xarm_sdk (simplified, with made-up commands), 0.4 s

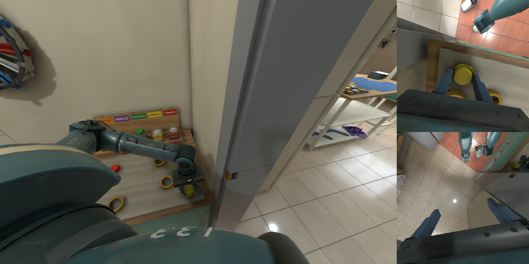R 348 -229 1291, 0 0 -100, 0 100 0, 110. L 325 207 849, 0 1 -100, -68 74 1, 46. Base. Head 29 40. Camera 104 40 1391, 67 36 -64, 48 -88 0
right.set_servo_cartesian([348.2, -229.3, 1290.9, 180.0, 0.1, 179.9])
right.set_gripper_position(850)
left.set_servo_cartesian([325.3, 207.0, 849.1, 179.5, 0.2, -137.4])
left.set_gripper_position(357)
base.move(0.0, 0.0, 0.0)
head.move(28.5, 40.2)

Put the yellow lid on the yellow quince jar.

right.set_servo_cartesian([348.4, -229.3, 1290.8, 180.0, 0.1, 179.9])
left.set_servo_cartesian([324.4, 207.0, 848.1, 179.6, 0.2, -137.4])
left.set_gripper_position(5)
